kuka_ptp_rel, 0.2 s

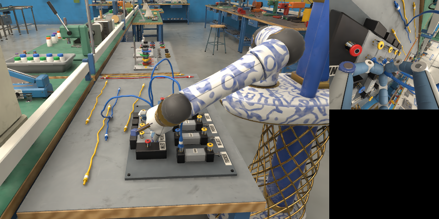R joints -78 80 -60 73 13 70 120, 510 226 899, 25 -75 -61, -5 -64 77, 8, tips 0 -10 128, 10 5 132, -13 5 132. Torso joints 571. Base. Camera 497 931 1309, -4 -89 -45, -100 4 -1

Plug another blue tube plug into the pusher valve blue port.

PTP_REL {A1 -0.30, A2 0.02, A3 0.14, A4 1.19, A5 0.10, A6 -0.97, A7 0.01}
GRIP(0.0)
